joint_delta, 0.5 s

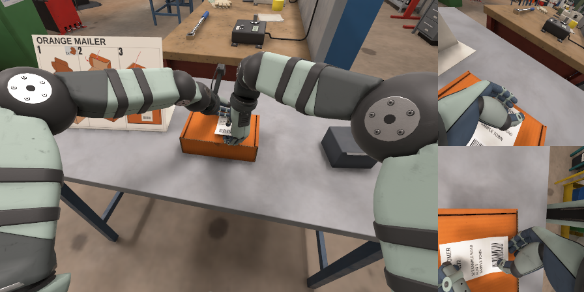R joints 131 -8 37 65 27 -62 152, 570 32 92, 48 48 -73, -68 -32 -66, 26, tips 13 21 104, 16 63 103, 4 57 105, -10 58 102. L joints 123 17 50 84 32 1 60, 665 33 102, 37 -79 -48, -63 -60 49, 20, tips 12 -23 104, 17 -56 105, 3 -56 105, -11 -51 101. Torso joints 563. Base. Camera 132 11 496, 67 8 -73, 12 -99 0

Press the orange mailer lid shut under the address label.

R505504504510503501502499t500501500i501495502m500501500r500500500 L487501497494491501495499t500500500i500500500m500500500r497480503 B500500500
